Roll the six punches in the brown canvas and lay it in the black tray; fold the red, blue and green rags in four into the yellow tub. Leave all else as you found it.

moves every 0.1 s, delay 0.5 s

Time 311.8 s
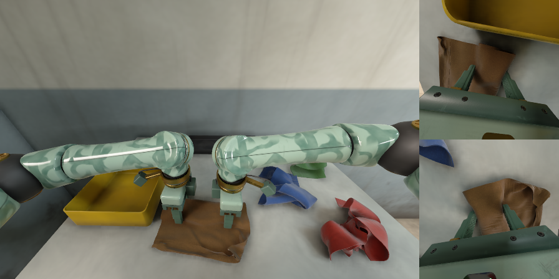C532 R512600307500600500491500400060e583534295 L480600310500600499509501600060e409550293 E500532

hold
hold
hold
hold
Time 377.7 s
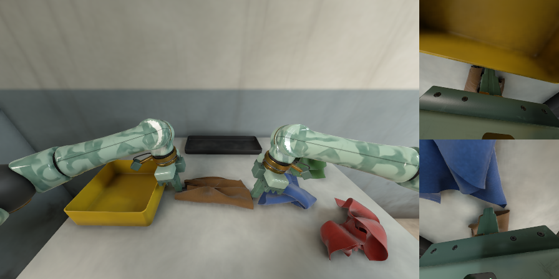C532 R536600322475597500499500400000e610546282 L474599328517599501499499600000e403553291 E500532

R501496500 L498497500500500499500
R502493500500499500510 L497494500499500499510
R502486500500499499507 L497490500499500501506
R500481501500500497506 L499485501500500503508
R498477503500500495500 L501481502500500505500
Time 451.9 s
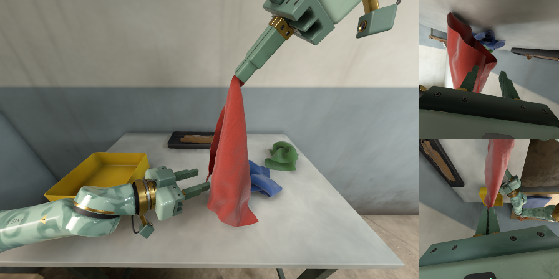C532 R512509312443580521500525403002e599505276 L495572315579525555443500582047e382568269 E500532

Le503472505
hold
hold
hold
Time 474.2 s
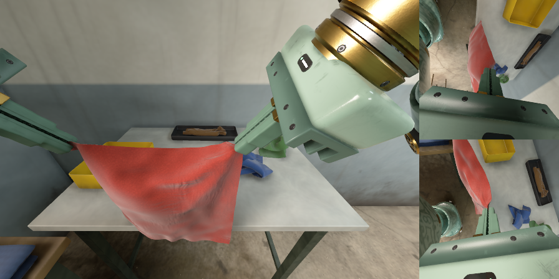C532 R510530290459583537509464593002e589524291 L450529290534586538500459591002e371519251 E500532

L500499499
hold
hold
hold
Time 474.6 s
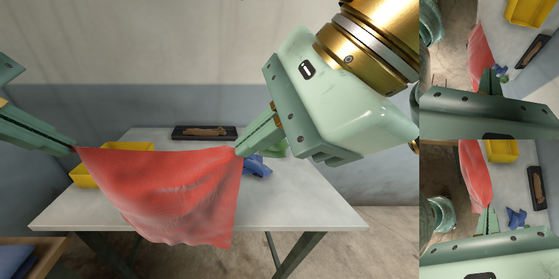C532 R510530289459583537500459591002e588525291 L450530289534586538500459591002e371520250 E500532

R500499499500499499500
hold
hold
R500500500
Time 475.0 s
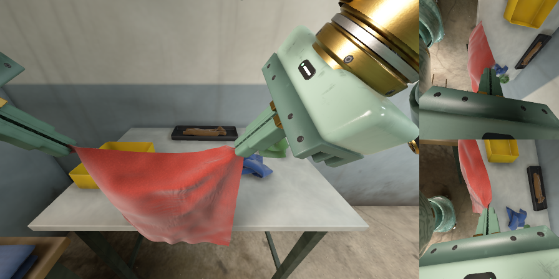C532 R510530289459583537500459591002e588525291 L449530289534586538500459591002e371520250 E500532

hold
hold
hold
hold
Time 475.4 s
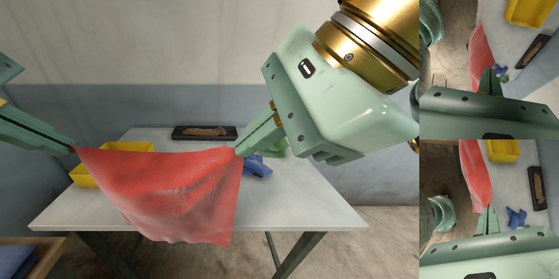C532 R510530289459584537499459591002e588524291 L449530289534586538500459591002e371520250 E500532

hold
hold
R500500499500501501500 L500501497
R501500498499503501500 L499503494500499501500
R501501496498505501500 L498504489500498503500
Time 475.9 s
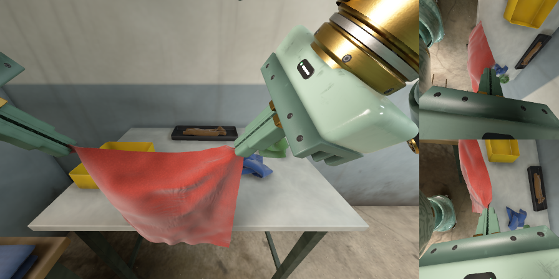C532 R510530289459584537499459591002e588525291 L449530289534586538500459591002e371520250 E500532

R501502495497507502500 L497507486500498504500
R501502495497508502500 L498512487499499504500
R501502495496509502500 L498517490497499503500
R500503494496509502500 L499520496496499501500
R500503494496509503500 L500520501496500500500
R501503494496510503500 L500517507496501500500
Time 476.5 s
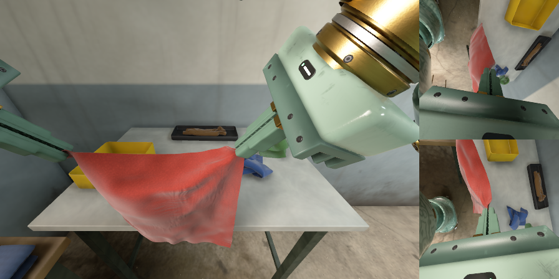C532 R511530289460584537504461592002e589524291 L449531287532587539499459591002e371519249 E500532

R502503494496510502500 L500512512497500500500
R501503494496509502500 L500506517498500500500
R501504495496509502500 L500503520
R501510496495507502500 L500502522499500500500
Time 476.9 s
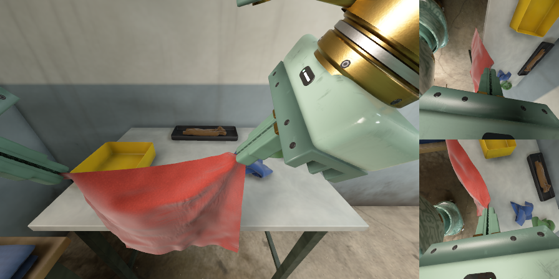C532 R511532286462585538517466593002e590521289 L448538283528589536499462593002e370521248 E500532

R500516497495505502500 L500502523
R500521501495503501500 L500503524
R500522506495501500500 L500503523500500500500
R500516515496500500500 L500503522499500500500
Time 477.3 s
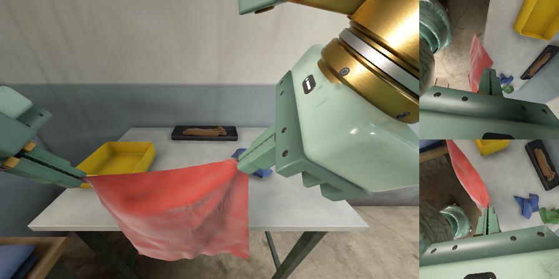C532 R511533284465585538531472591002e591517288 L448544288528591532500467594002e370524251 E500532

R500509523497500500500e500523507 L500504522
R500505527e497520506 L500505523
R500503528499500500500e498518505 L499506522499499500500
R500502529 L499506521
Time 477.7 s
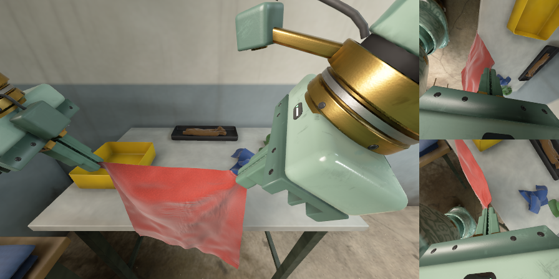C532 R511540283466587535539480590002e592520288 L448545298528591530500468595002e372525256 E500532

R500503530499500500500 L500507521499500500500e505502509
R500504529 L500508521e506500509
R500505527499500500500 L500508521499500500500e508503510
R500507527 L500507520499500500500
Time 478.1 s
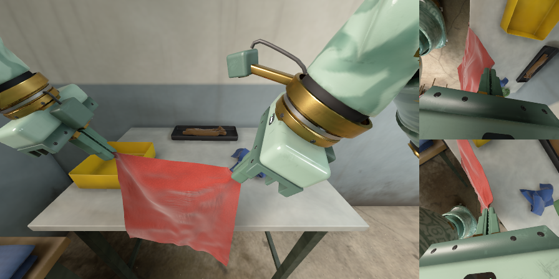C532 R511545292466589530539484591002e592529291 L448547308528591529500470595002e374526261 E500532

R500509527499501500500 L500508521499500500500
R500509527499501500500 L500509521499500500500
R500509527499500500500 L500510520
R500510527499500501500 L500510519499499500500
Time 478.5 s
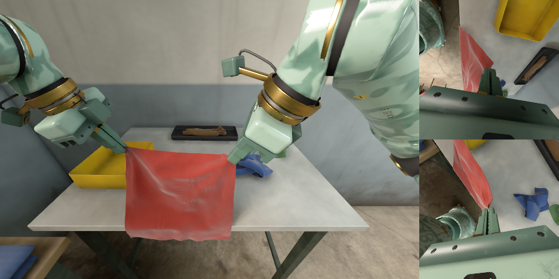C532 R511547305466590528539486591002e591536293 L448550317528592527500472596002e377526265 E500532

R500511527498500501500 L499511519
R500512526 L500511519499500500500
R500513525499500500500 L500512519
R500514525499501500500e487516502 L500512519499500500500
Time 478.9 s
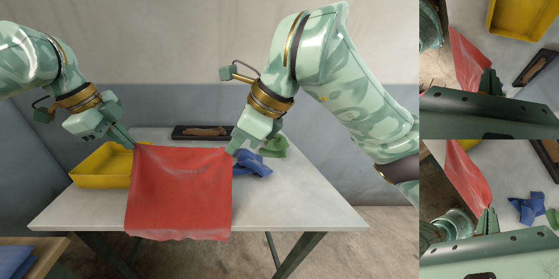C532 R511550317467590526539488591002e588542294 L448554327528593525500474597002e380528270 E500532

R500514524499501500500e486515502 L500512518
R500514524499500500500e486513502 L500512518499500500500
R500516524499500500500 L499512519
R500516525499500500500 L500512519499500501500
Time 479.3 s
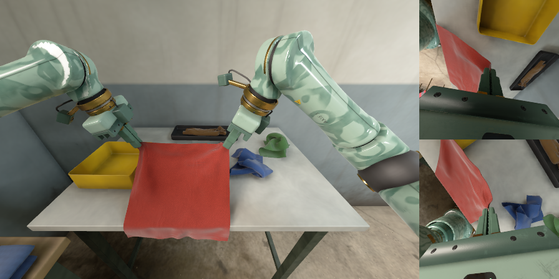C532 R511555329466591523539491592002e584548296 L448559335528593523500476597002e384531275 E500532

R500516524498501500500 L500513518499500500500
R500515523 L500514517499500500500
R500516523499500500500 L500514517499500500500
R500515520499500500500 L500512515499500500500
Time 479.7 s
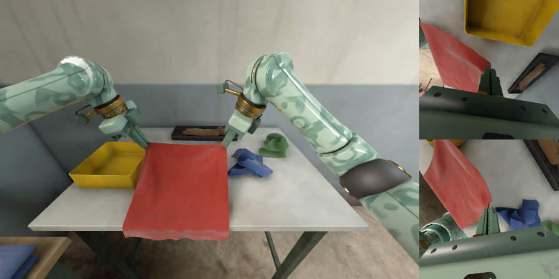C532 R511562340466592521539493592002e579555297 L448564344528594521500478598002e388534279 E500532

R500513517499500500500 L500510513499499500500
R499508512 L500506509
R500505508500501500500 L500504505500500500500
L500502502
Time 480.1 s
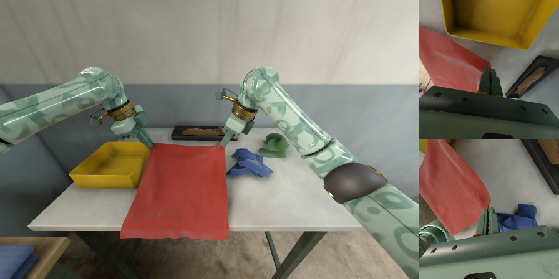C532 R511570351466592518539496592002e572559297 L448571352528594519500481598002e393537284 E500532

hold
hold
hold
hold
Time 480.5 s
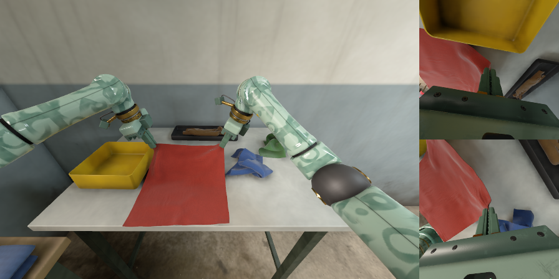C532 R511576358466593516539498592002e567560298 L448575358528595517499483598002e397539287 E500532

hold
R500498496 L500498496500500501500
R500497492500501501500 L500496492
R500495487499502501500 L500494486500500502500
R500493482499502501500 L500493481500499502500
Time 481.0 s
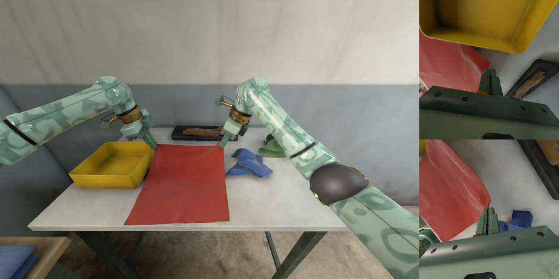C532 R511576359466593516539498592002e566560298 L448576359528594517500482598002e398539288 E500532

R500492477499503501500 L500492476500499503500
R500492473499503501500 L500492473500500503500
R501493472499503501500 L500492472500500503500
R501495472499502501500 L500494472501500502500
R500498472 L500497471
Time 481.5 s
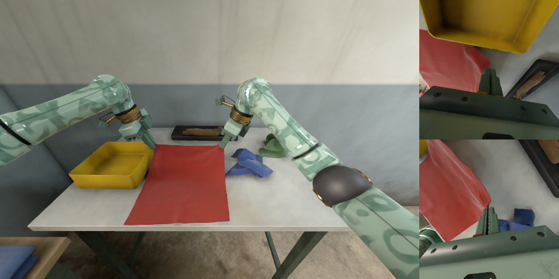C532 R511575356466593517541499591002e568561298 L448575356526595517500482598002e396538286 E500532

R499501472500501500500e512505496 L500501472500500501500
R500504473 L501504472500500501500
R500506473500500500500 L501506472501500500500
R500506475501500500500 L500506475501500500500
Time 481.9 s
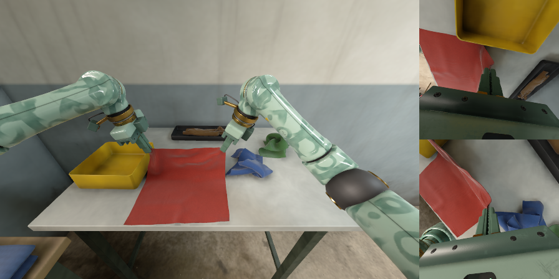C532 R511572346466592518545499589002e576561296 L448572345522596518500481598002e390536282 E500532

R500505479 L500505478
R500504485 L501504484500500500500
R500503490 L501503489
R500501494
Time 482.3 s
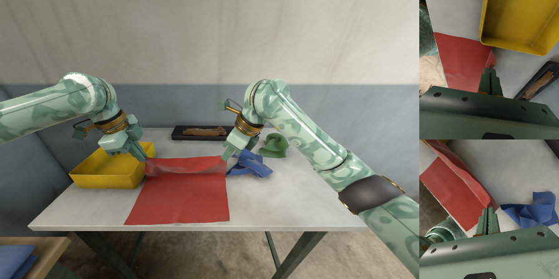C532 R511573334466592520547499588002e582563294 L448572333520596520500480598002e384536276 E500532

hold
L500499499
hold
hold
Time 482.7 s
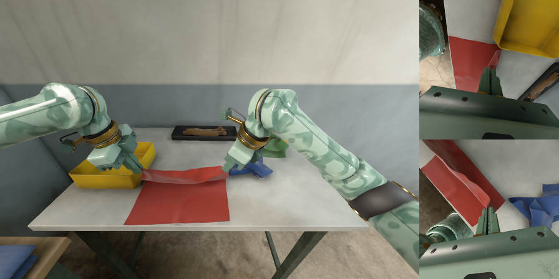C532 R511575326466592521547497588002e586565292 L448574324520595522499478598002e379537271 E500532

hold
hold
hold
hold
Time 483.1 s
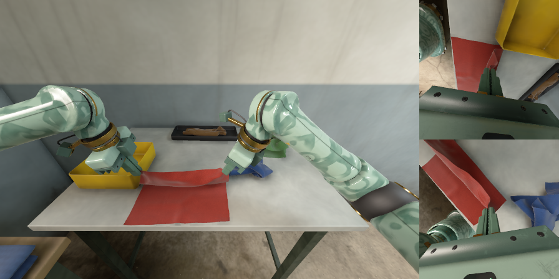C532 R511575324466592520547498588002e587565292 L448575323520596522499478598002e379537270 E500532

hold
hold
hold
Re503498500
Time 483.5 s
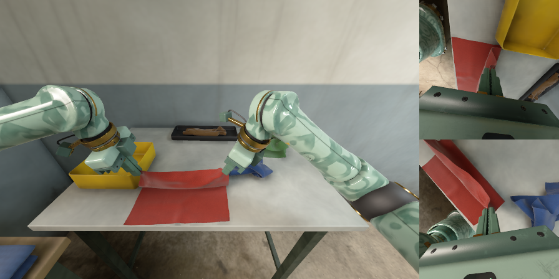C532 R511575324466592520547498588002e587565292 L448575323520596521499478598002e379537270 E500532

Re511486500 Le500496499
Re518473499
Re518466498
Re516465497
R500499500500500501500e516464495
Re513462494
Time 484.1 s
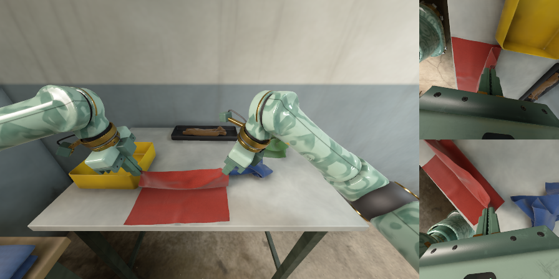C532 R511575324466592520547498588002e587565292 L448575323520596521499478598002e379537270 E500532

Re509463494
R500499499e507462493
Re504466493
hold
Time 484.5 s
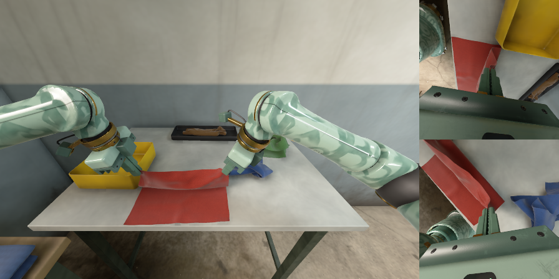C532 R511575324466592521547497588002e594552292 L448575323520596522499478598002e378536270 E500532

hold
hold
hold
hold
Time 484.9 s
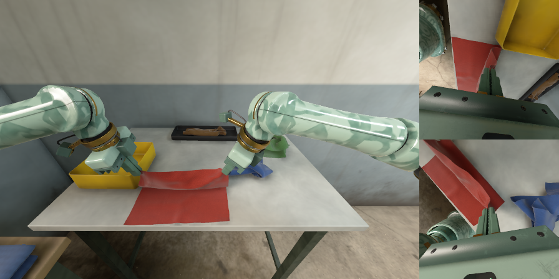C532 R511576324466592521547498588002e598535289 L448575323520596521499478598002e378536270 E500532

hold
hold
R500501497 L500501498
R500504495500500499500 L500504495501500501500
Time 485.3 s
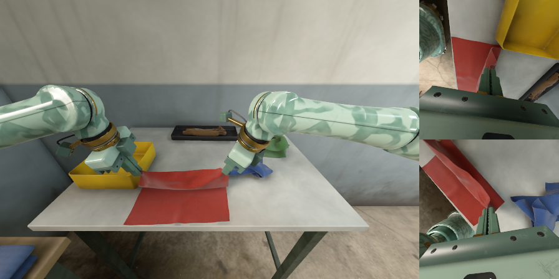C532 R511575324465592521547498588002e598531288 L448575323520596521499478598002e378536270 E500532

R501507492501500498500 L499507491
R501510489501501497500 L499510488500500501500
R500512486500501497500 L499512486500500502500
R500514485500501496500 L500514484501500503500
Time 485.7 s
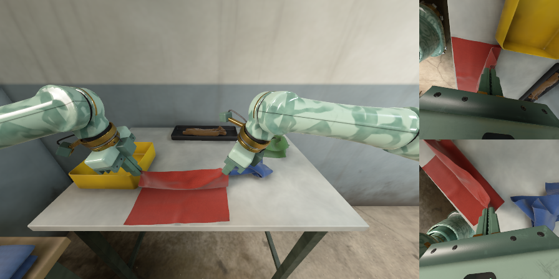C532 R511575324465592521547498588002e598531288 L448575323520596522499478598002e378536270 E500532

R500515484501501496500 L499515483
R500515484501501496500 L499515482501499502500
R500516484500500497500 L499515483
R500516485500500498500 L500515484500500502500
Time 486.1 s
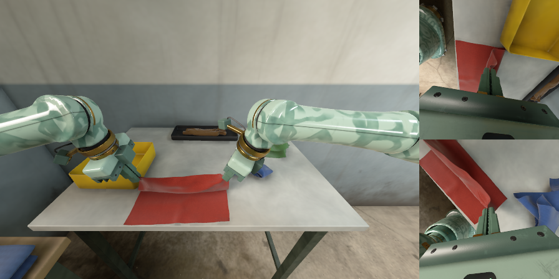C532 R511579321469592522547495588002e598531288 L448578319519596522500477597002e377537268 E500532

R500516486 L500517485
R500516487500501499500 L500517486
R500516488 L500516488
R500513490500500500500 L500514490
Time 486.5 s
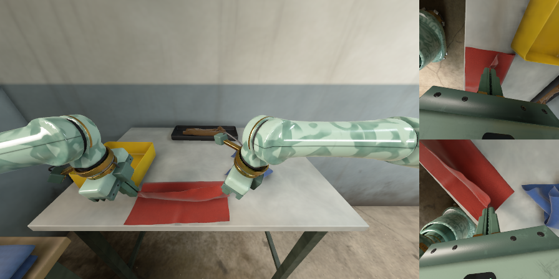C532 R511586314474594523548492587002e597531289 L447585312515596524500476597002e375539266 E500532

R501510493 L500510493
R501506495 L500506495
R500503497 L500502497
hold
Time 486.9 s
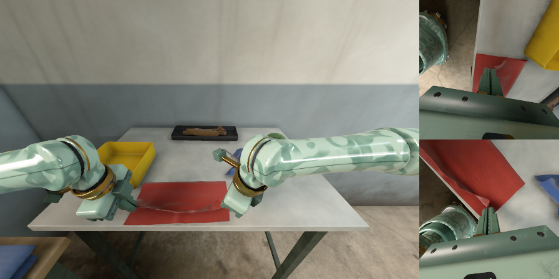C532 R511593308476594523548491587002e597534290 L447592306514596524500476597002e373542264 E500532

L500500499
hold
L499500499
R499500499 L497501496
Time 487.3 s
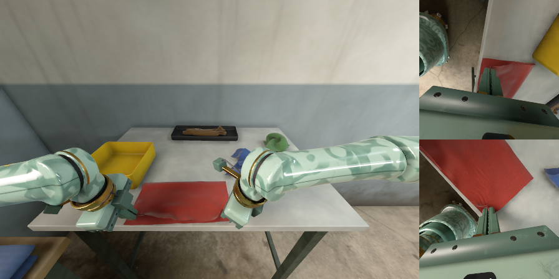C532 R511597306476594523548491587002e597537290 L447596303514596524500476597002e373544263 E500532

R499502499 L495502493
hold
R500500500 L499500498
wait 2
R500499499500500500514 L500499500501500500514
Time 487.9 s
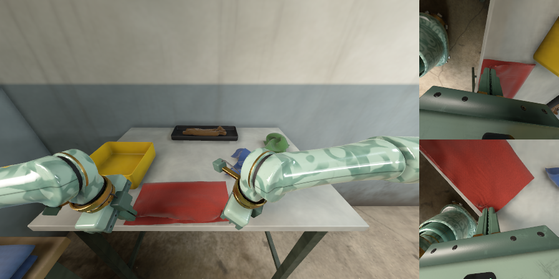C532 R511597306476594523548491587002e597537290 L447597303514596524500476597002e372545262 E500532

hold
L500500499500500500500
R500500500 L500500499
hold
